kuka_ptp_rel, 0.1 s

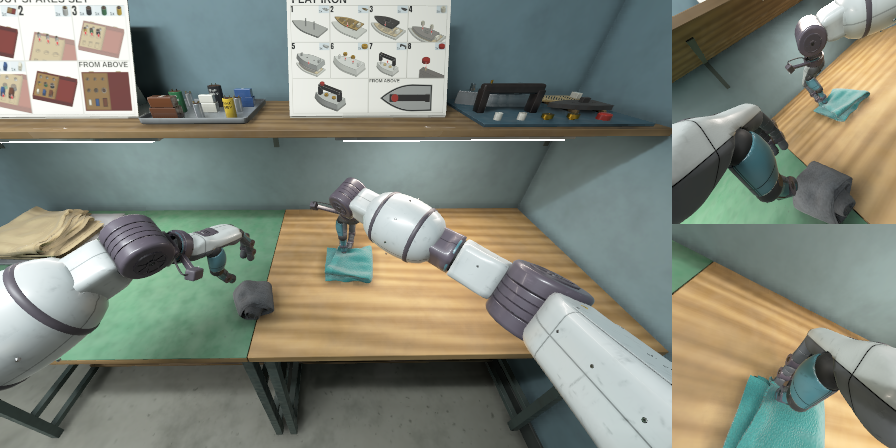R joints 90 20 -67 74 39 -82 62, 881 -31 809, -19 5 -98, 95 -23 -20, 0, tips 21 45 153, 32 64 155, 6 64 154. L joints 54 60 -30 124 47 -59 27, 678 249 926, 19 -8 -98, -90 37 -21, 50, tips 21 -23 153, 29 -93 155, 6 -93 155. Torso joints 435. Base. Head 0 37. Camera 224 0 1403, 80 0 -60, 0 -100 0

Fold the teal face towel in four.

R: PTP_REL {A1 0.16, A2 0.03, A3 0.00, A4 0.42, A5 -0.29, A6 -0.37, A7 0.21}
L: GRIP(49.3)
